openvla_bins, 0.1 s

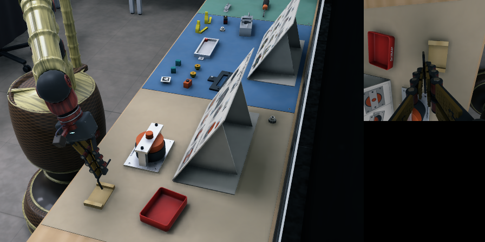R -229 135 1218, 33 80 51, -92 13 38, 4. Base. Camera 933, -2 -80 -60

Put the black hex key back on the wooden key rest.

127 135 130 128 131 128 0 128 128 128
